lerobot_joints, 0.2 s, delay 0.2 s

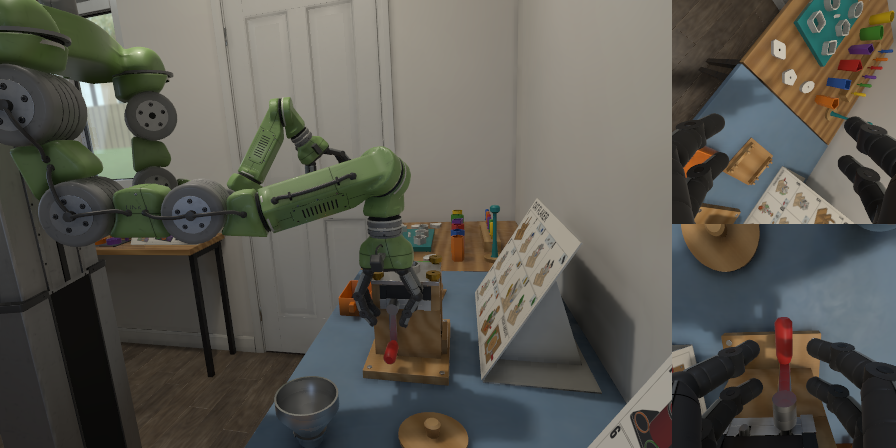R joints -6 17 56 30 134 128 -25, 606 -142 139, 0 0 -100, -97 26 0, 38, tips 18 -27 147, 18 27 147, -18 27 147, -18 -27 147. L joints 29 -5 59 92 125 142 -56, 513 431 328, 52 27 -81, 72 38 59, 98, tips 19 57 147, 18 -57 147, -18 -57 147, -18 57 147. Torso joints 752. Base. Camera 544 -840 466, -3 98 -21, 100 1 -8
{"right_j1.pos": -6.0, "right_j2.pos": 17.1, "right_j3.pos": 55.6, "right_j4.pos": 29.9, "right_j5.pos": 134.1, "right_j6.pos": 128.5, "right_j7.pos": -25.0, "right_grip.pos": 30, "right_thumb_x.pos": 18.5, "right_thumb_y.pos": -27.1, "right_thumb_z.pos": 146.8, "right_index_x.pos": 18.4, "right_index_y.pos": 26.7, "right_index_z.pos": 147.0, "right_middle_x.pos": -18.4, "right_middle_y.pos": 27.2, "right_middle_z.pos": 147.0, "right_ring_x.pos": -18.4, "right_ring_y.pos": -27.1, "right_ring_z.pos": 146.8, "left_j1.pos": 28.7, "left_j2.pos": -5.4, "left_j3.pos": 59.0, "left_j4.pos": 92.4, "left_j5.pos": 125.0, "left_j6.pos": 142.2, "left_j7.pos": -55.9, "left_grip.pos": 77, "left_thumb_x.pos": 18.8, "left_thumb_y.pos": 57.0, "left_thumb_z.pos": 146.6, "left_index_x.pos": 18.4, "left_index_y.pos": -56.7, "left_index_z.pos": 146.9, "left_middle_x.pos": -18.4, "left_middle_y.pos": -56.6, "left_middle_z.pos": 147.0, "left_ring_x.pos": -18.4, "left_ring_y.pos": 56.7, "left_ring_z.pos": 146.7, "t1.pos": 751.6, "forward.pos": 0.0, "left.pos": 0.0, "turn_left.pos": 0.0}

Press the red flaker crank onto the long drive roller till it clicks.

{"right_j1.pos": -7.7, "right_j2.pos": 19.2, "right_j3.pos": 53.4, "right_j4.pos": 29.5, "right_j5.pos": 134.5, "right_j6.pos": 127.7, "right_j7.pos": -22.9, "right_grip.pos": 29, "right_thumb_x.pos": 18.5, "right_thumb_y.pos": -26.9, "right_thumb_z.pos": 146.5, "right_index_x.pos": 18.4, "right_index_y.pos": 26.7, "right_index_z.pos": 147.1, "right_middle_x.pos": -18.4, "right_middle_y.pos": 26.7, "right_middle_z.pos": 147.1, "right_ring_x.pos": -18.4, "right_ring_y.pos": -26.5, "right_ring_z.pos": 146.8, "left_j1.pos": 28.7, "left_j2.pos": -5.4, "left_j3.pos": 59.0, "left_j4.pos": 92.4, "left_j5.pos": 125.0, "left_j6.pos": 142.2, "left_j7.pos": -55.9, "left_grip.pos": 78, "left_thumb_x.pos": 18.8, "left_thumb_y.pos": 57.1, "left_thumb_z.pos": 146.5, "left_index_x.pos": 18.4, "left_index_y.pos": -57.1, "left_index_z.pos": 146.9, "left_middle_x.pos": -18.4, "left_middle_y.pos": -56.9, "left_middle_z.pos": 147.0, "left_ring_x.pos": -18.4, "left_ring_y.pos": 57.0, "left_ring_z.pos": 146.7, "t1.pos": 751.6, "forward.pos": 0.0, "left.pos": 0.2, "turn_left.pos": 0.0}
